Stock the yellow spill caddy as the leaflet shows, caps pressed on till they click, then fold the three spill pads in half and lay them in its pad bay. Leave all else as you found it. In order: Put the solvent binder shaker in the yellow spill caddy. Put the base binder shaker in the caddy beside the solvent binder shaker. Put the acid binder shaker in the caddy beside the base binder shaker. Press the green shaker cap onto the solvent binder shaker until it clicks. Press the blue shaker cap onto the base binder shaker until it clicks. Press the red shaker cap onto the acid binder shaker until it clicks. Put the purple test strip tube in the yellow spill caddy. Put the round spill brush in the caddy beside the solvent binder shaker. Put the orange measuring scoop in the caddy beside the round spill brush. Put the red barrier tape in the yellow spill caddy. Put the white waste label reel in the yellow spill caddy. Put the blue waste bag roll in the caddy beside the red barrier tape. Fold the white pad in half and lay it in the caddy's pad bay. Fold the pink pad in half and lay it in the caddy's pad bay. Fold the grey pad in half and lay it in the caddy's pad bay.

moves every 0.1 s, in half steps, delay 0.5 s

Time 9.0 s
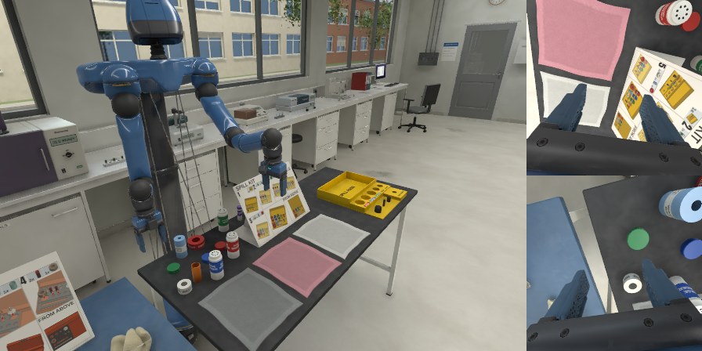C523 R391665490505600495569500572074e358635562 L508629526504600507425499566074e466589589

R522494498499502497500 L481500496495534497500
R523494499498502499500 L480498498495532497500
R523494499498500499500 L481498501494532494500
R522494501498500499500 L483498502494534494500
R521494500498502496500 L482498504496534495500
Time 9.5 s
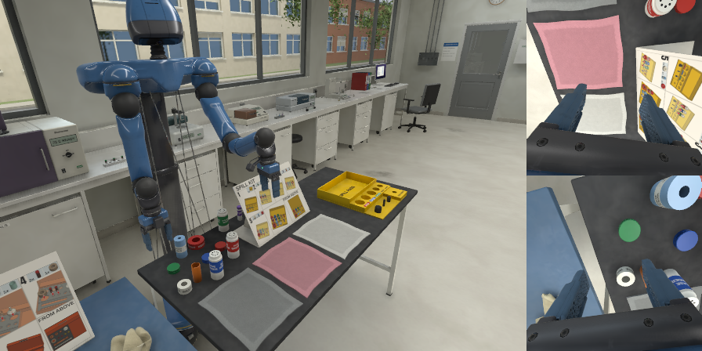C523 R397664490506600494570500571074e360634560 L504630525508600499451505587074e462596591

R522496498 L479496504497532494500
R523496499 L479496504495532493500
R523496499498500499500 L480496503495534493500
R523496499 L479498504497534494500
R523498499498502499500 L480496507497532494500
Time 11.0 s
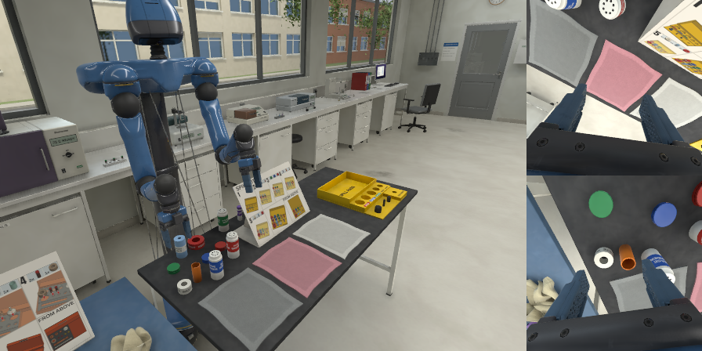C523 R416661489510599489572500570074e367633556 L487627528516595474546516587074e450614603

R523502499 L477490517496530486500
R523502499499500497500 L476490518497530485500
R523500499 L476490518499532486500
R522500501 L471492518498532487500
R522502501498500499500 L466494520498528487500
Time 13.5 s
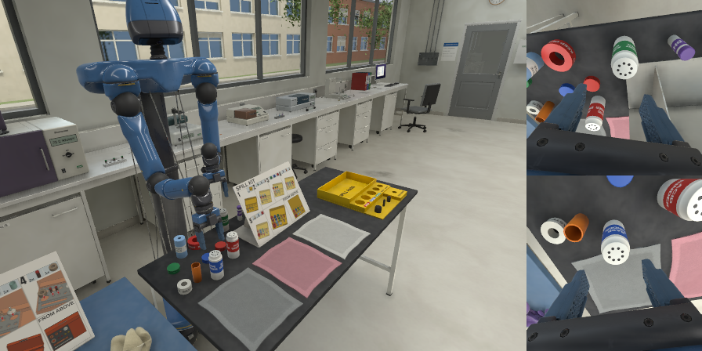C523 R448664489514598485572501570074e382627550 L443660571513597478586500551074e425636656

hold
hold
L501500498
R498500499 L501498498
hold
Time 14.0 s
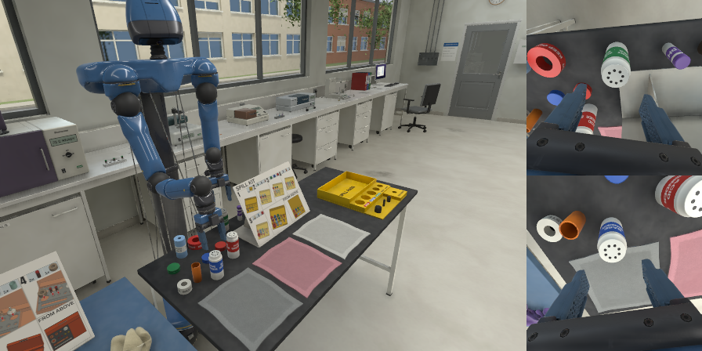C523 R449664489514598485572501570074e383626549 L446664572511598482585500553074e425636656

hold
hold
R500510500 L500512500
R500524500 L500524500
R500538500 L498536499
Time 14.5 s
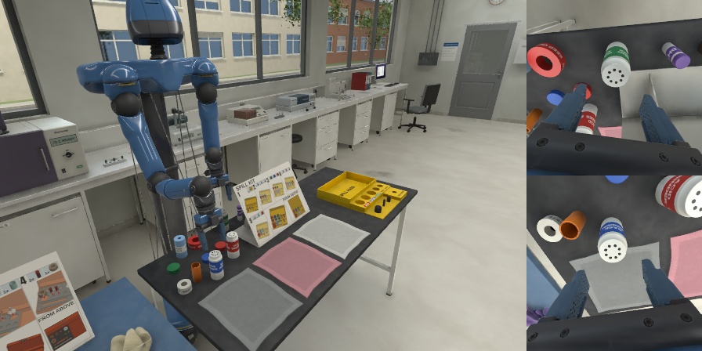C523 R449664488514598485572501570074e383626549 L446664572511598482585500553074e425636656

R500546500501500498500 L498548499
R500550500 L500552500
R500550500 L500550500
R502550501 L500550500500498500500
R502548501 L500550500
R500540500 L500540500
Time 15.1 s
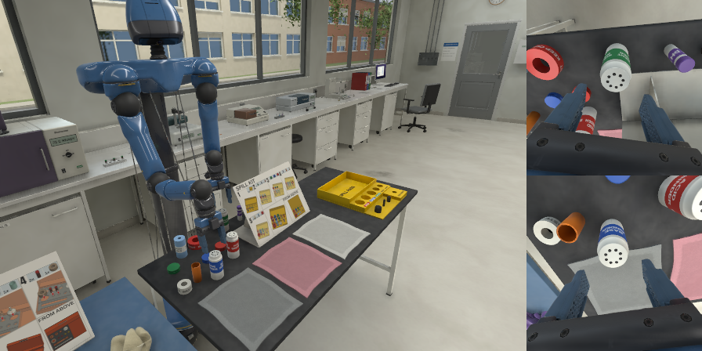C523 R449669488514598485572501570074e383626550 L446669572511598482585500553074e425636657

R500528500 L498528499
R500514500 L498514499
hold
hold
hold
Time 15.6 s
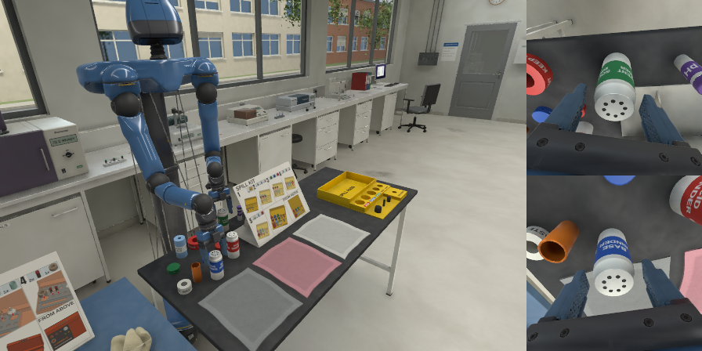C523 R449683488515598485572500570074e381627551 L446683572511598482584500554074e424636660

hold
R500500500500500500493 L500500500500500500493
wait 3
R500498500500500500493 L500498500500500500493
R500498500500500500493
R500498500500500500493 L500500500500500500493
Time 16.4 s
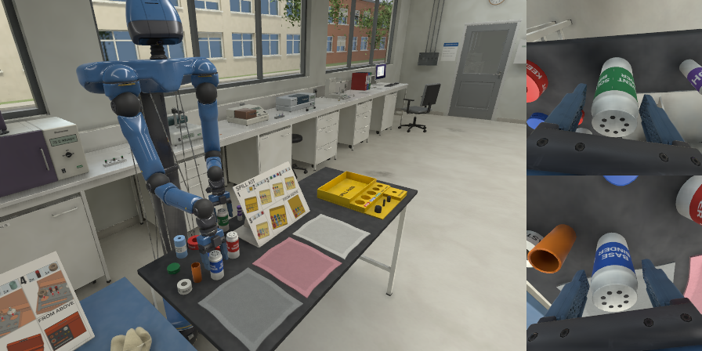C523 R449687488515598485572500570074e381627551 L446687572511598482584500554074e424636660

R500500500500500500493
R500500500500500500493 L500500500500500500493
R500500500500500500493
hold
hold
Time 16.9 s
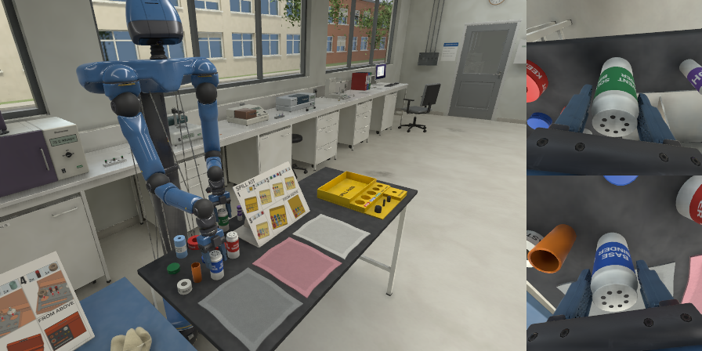C523 R449687488515598485572500570060e382627551 L446687572511598482584500554060e424636660

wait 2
R500480500 L499486502
R500456500 L497472501
R500428500 L496456502
R499408502 L495444504
R497404505 L494440506
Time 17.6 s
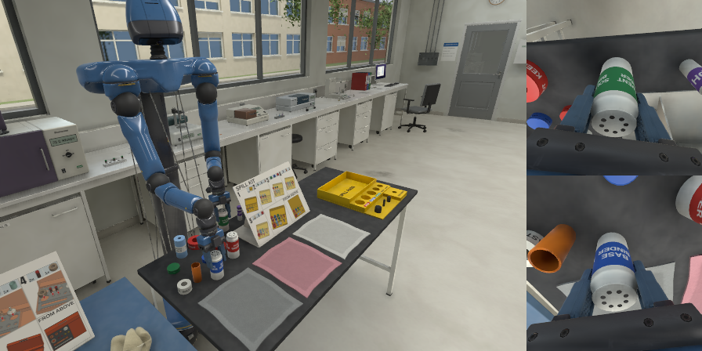C523 R449687488515598485572500570052e382627551 L446687572511598482584500554053e424636660

R493414512 L494442506
R486436529500498500500 L498446508
R477456549500494500500 L500452512
R469478567500492500500 L505460519500498500500
R462492582500492500500 L510466527500494500500
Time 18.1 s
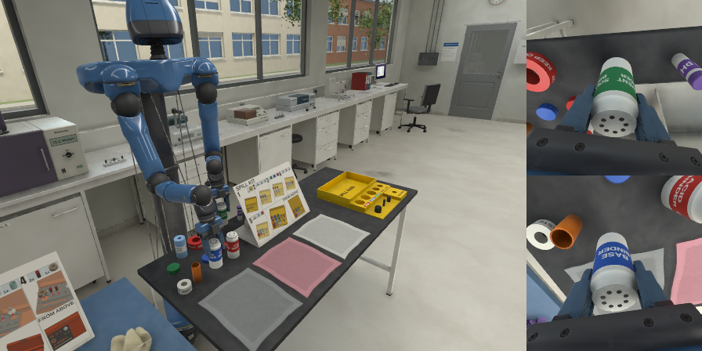C523 R449670488515598485572500570052e382627550 L445677572511598482584500554053e424636660

R458498589500492500500 L516474537501492498500
R458498589500492500500 L521482544501490498500
R458500589500492500500 L523486548500488500500
R459500587502492501500 L525490549500488500500
R459500587502492501500 L527492550500488500500
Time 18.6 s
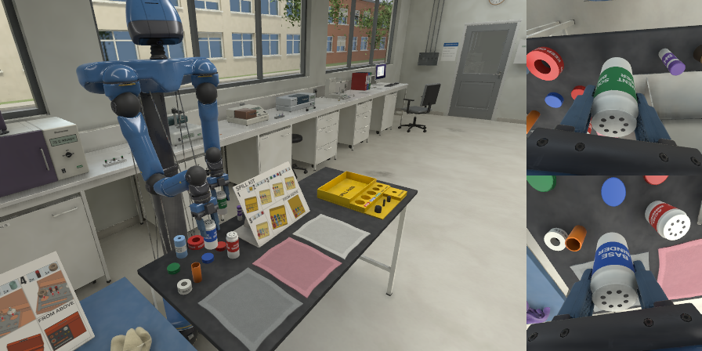C523 R443658501516598486568500573052e378630555 L445664576511598482584500555053e424636659

R459500587500490500500 L528492553500488500500
R458500589500490500500 L528492553501490498500
R458500589502492501500 L526490552501490498500
R459500587502492501500 L526490552500488500500
R460500583500492500500 L525492549500488500500
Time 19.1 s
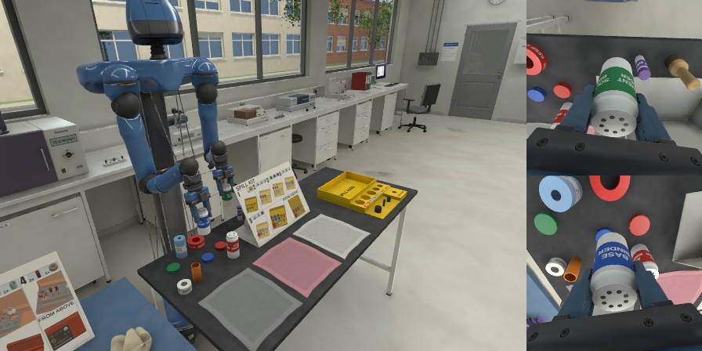C523 R432657525517598487563500578052e363635570 L452660588513598484578500563053e422636666

R468500569500492500500 L519494539501492498500
R477498549 L515494527503494499500
R488498525 L508496514
L502498504500498500500
hold
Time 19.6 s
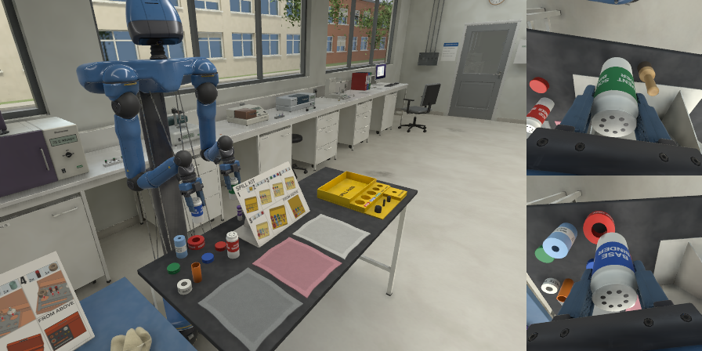C523 R421658549518598488556500583052e346636580 L459658603515598485570501571053e416635674

R500500500500498500500
hold
R500498500500500500500
R500498500
hold
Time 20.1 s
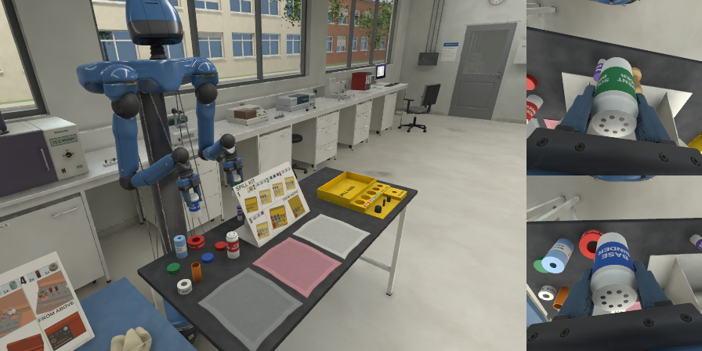C523 R417658558518598489554500584052e336635581 L462657608516598486567500574053e412634675

hold
B500504500
B500509500
B500514499
B500518499
B501523500
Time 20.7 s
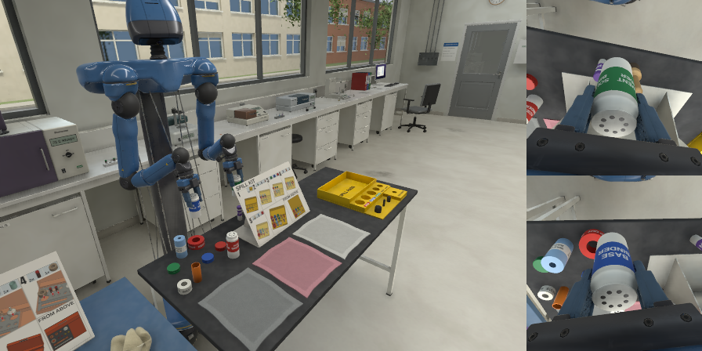C523 R417658558518598489553500585052e336635581 L462657608516598486567500574053e412634675

B501527500
B500531500
B500534500
B501538500
B501541499
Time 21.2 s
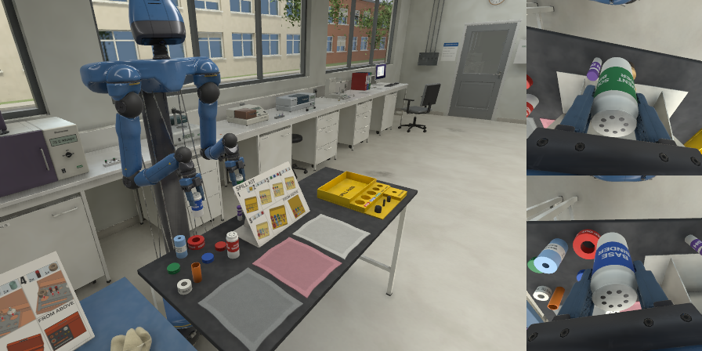C523 R420658562518598489553500585052e340635586 L465657611516598486567499574053e416634679

B501545499
B500548499
B501550500
B501552500
B501554500
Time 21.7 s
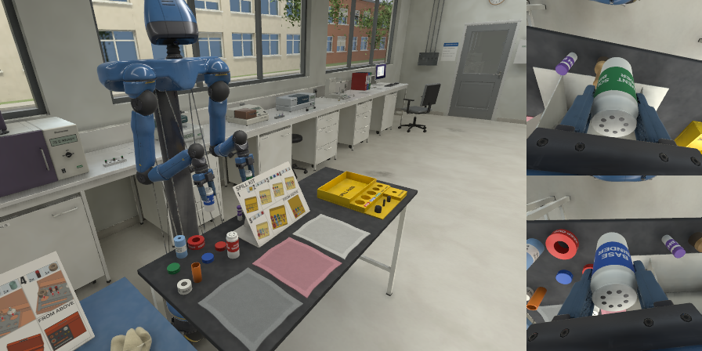C523 R432658575518598489553500585052e352635598 L478657624516598486567499574053e428634692

B500557499
B501558499
B501558499
B501559500
B501559500
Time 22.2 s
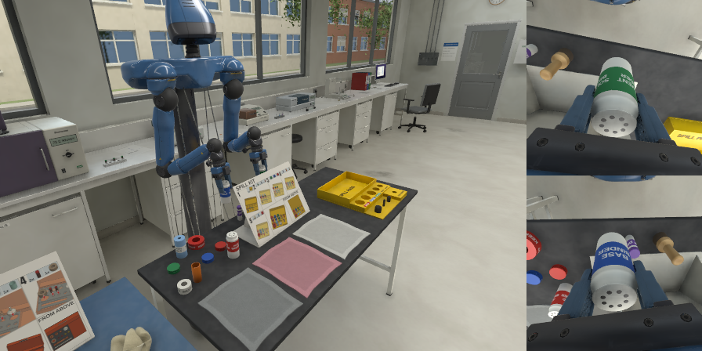C523 R451658594518598489554500584052e371635618 L496657644516598486568500574053e447634712

B501559499
B501558499
B501558499
B501557499
B500555499
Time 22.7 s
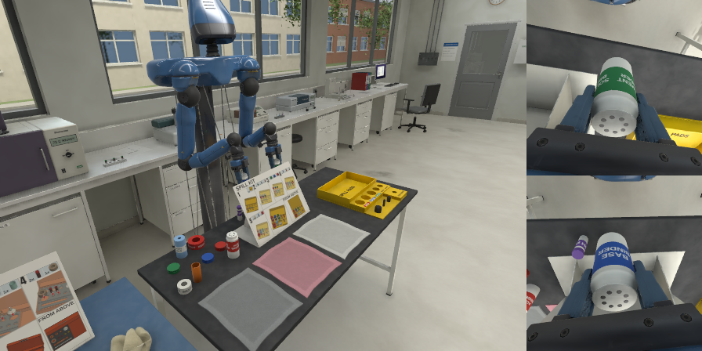C523 R473658618518598489554500584052e393635641 L519657667515598486568500574053e469634735

B500553500
B501551500
L498498499 B501548500
B501546499
B500542499
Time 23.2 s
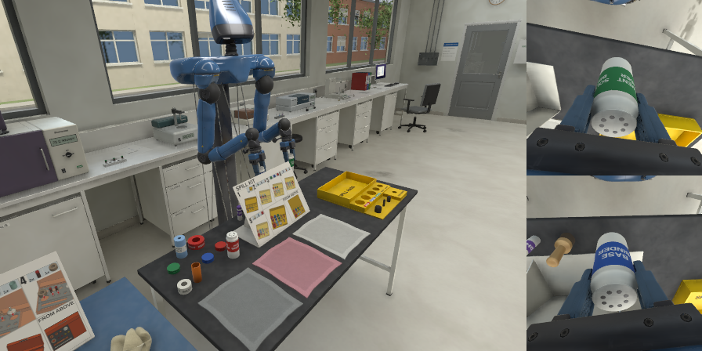C523 R495658641518598489554500584052e415635665 L541657690515598486568500573053e492634758

B500539499
B501536500
B501532500
B500528500
B500524500
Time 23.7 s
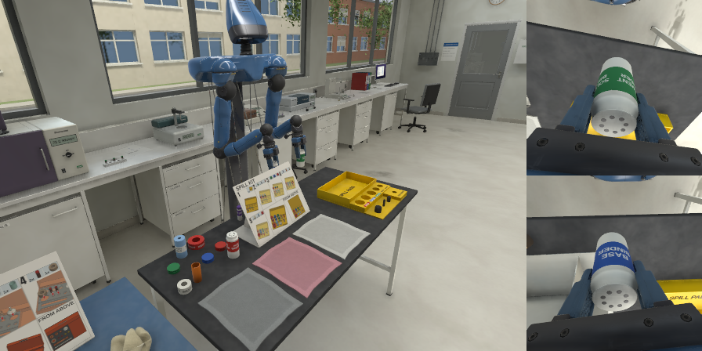C523 R515658661518598488554500584052e434635685 L560657710515598486568500573053e511634778

R496498498 B501519500
B500514500
B500510500
B500506500
hold
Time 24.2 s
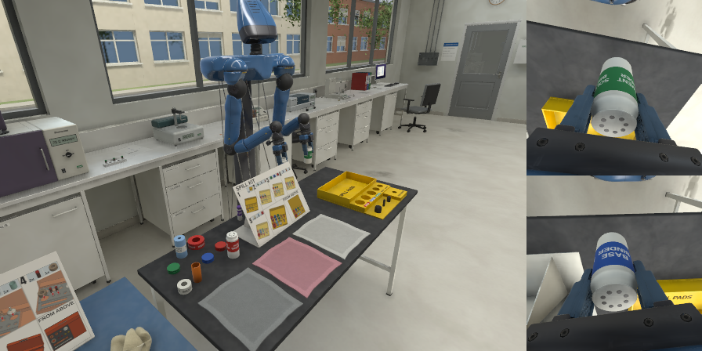C523 R528658675518598488554500584052e447635699 L574657724515598486568500573053e524634792

hold
hold
B503500500
B510500500
B518500501
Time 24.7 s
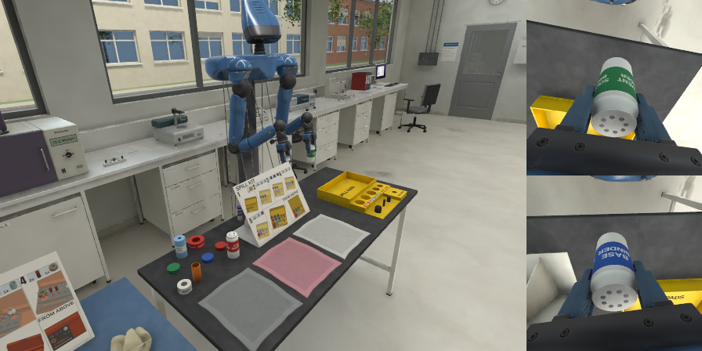C523 R533658680518598488554500584052e453635704 L579657729515598486568500573053e530634797

B526499501
B532498501
B536498501
B537498502
B537498502
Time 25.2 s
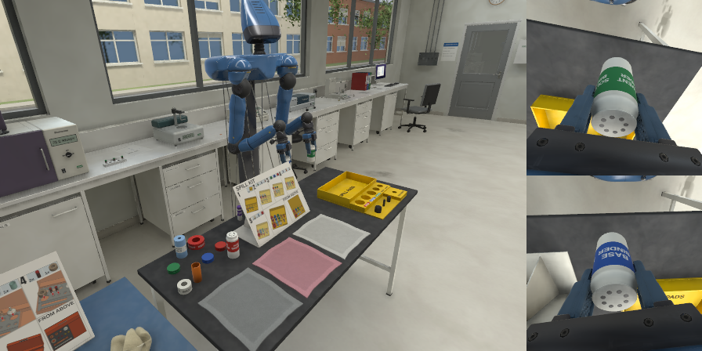C523 R533657679518598488554500584052e454635703 L579657728516598486568500573053e531634796

B535498501
B531498501
B525499501
B519499501
B511499500
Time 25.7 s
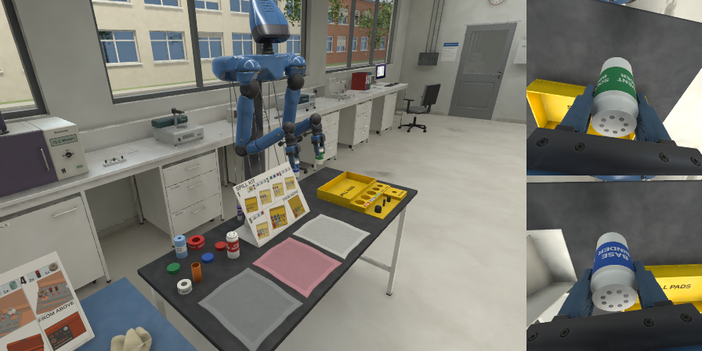C523 R547658666518598489554500584052e466635690 L593657715515598486568500573053e543634784

hold
hold
hold
hold
hold
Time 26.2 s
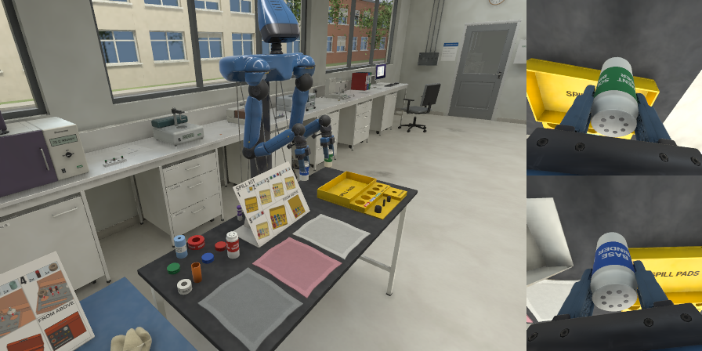C523 R559658654518598489554500584052e478635679 L604657704515598486568500574053e554634772

hold
hold
hold
hold
R510498494 L510498487
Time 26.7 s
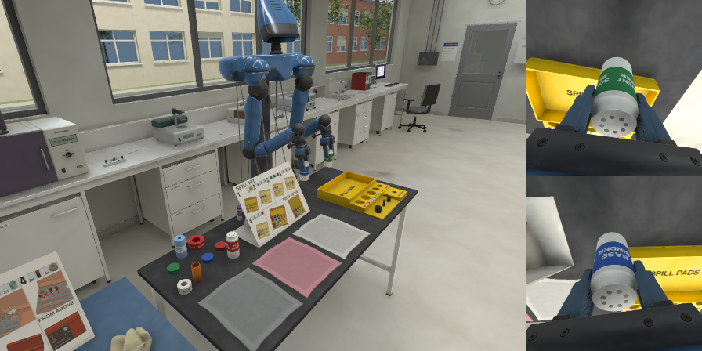C523 R558657655518598488554500584052e478635678 L603657704516598486568500574053e554634772

R526498483 L525498468
R544500470 L543498448
R556502463500502500500 L555500435
R559502460 L561500429
R559500460 L558498429
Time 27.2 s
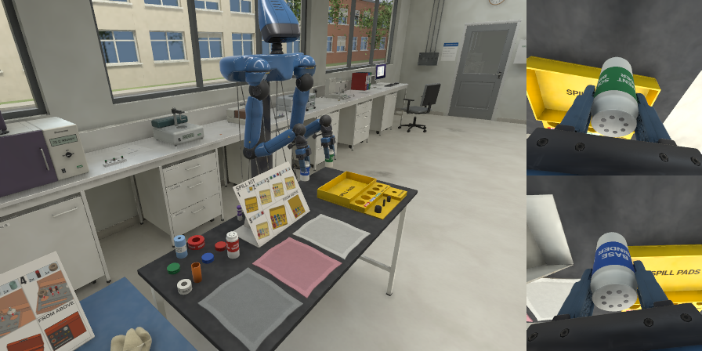C523 R559658654518598489554500584052e478635678 L604657704515598486568500574053e554634772

R556500463500502500500 L554498432
R553500463 L553498434
R556500463 L555498435
R558500462 L557498431
R558500462498502499500 L557502431
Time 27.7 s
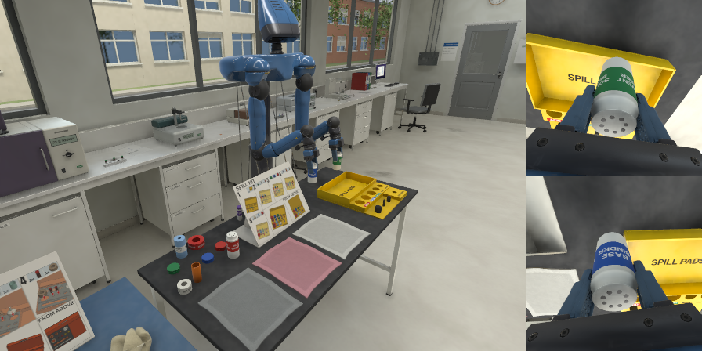C523 R571658646517598489554500584052e492636675 L616658689515598487568500574053e565636755

R557500461 L558508434
R557500461 L556516437
R556500463501502498500 L555520439
R556498463 L555524439
R555498464 L553526443
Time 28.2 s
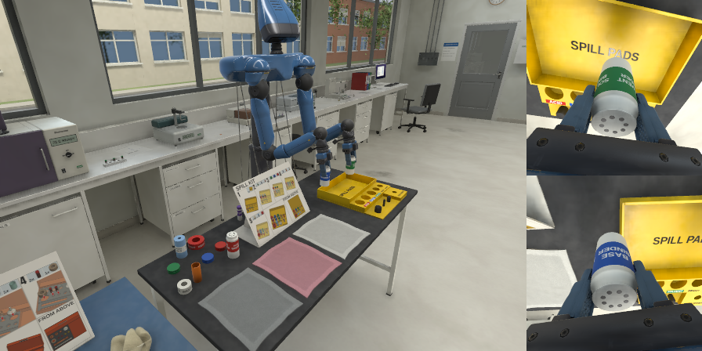C523 R586659635517598489555500584052e509635668 L632658670515598487567500574053e579634736

R544500472 L544522454
R531500478 L532516468
R515496490 L516506484
hold
hold
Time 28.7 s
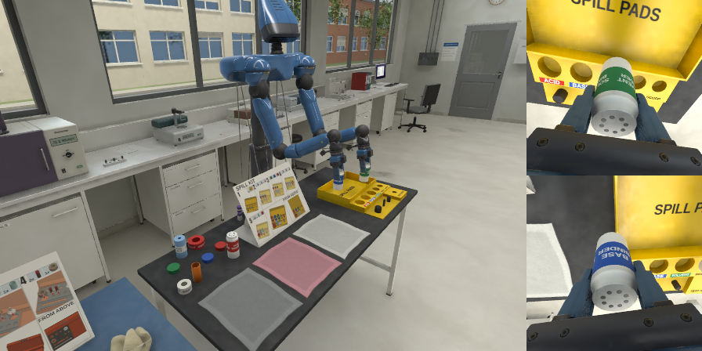C523 R603660624517598488556500583052e524630661 L648663652515598487568500574053e592627721

hold
hold
hold
L500500500
R502498501 L499500502
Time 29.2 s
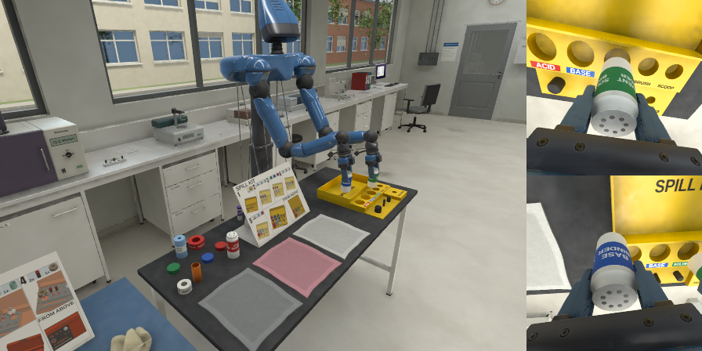C523 R610660619517598488556500583052e530627658 L656667644515598486568500574053e597622715

hold
hold
hold
L500508500
L503518499
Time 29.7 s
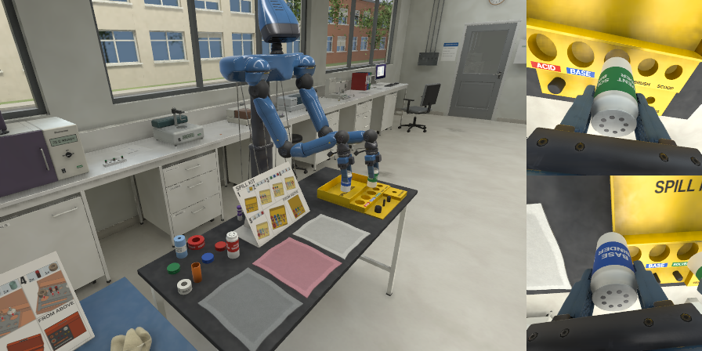C523 R610660619518598488556500583052e530627658 L655667644515598486568500574053e597622715

L503528499
L501534498
L500530500
L500520500
L500508500
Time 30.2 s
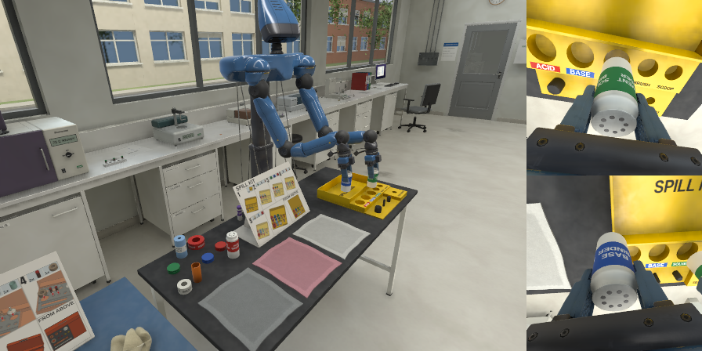C523 R610660620518598488556500583052e530627658 L655668645516598486568500574053e597622715

hold
hold
hold
hold
hold
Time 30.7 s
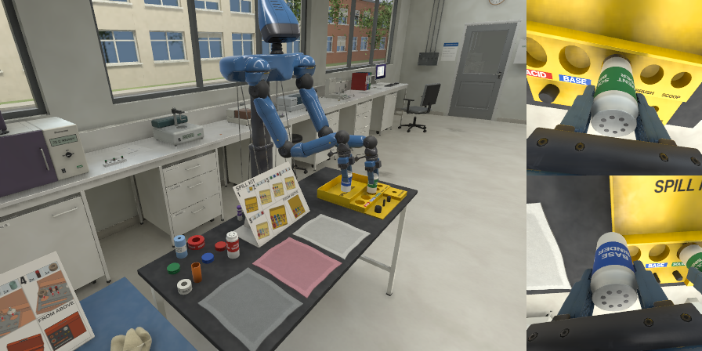C523 R610660620518598488556500583052e530627658 L656677644515598486568500574053e597622715

L499496502
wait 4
L499500502
L497504501
L498508499
L498508499
L500506500
L499508502
L499508502
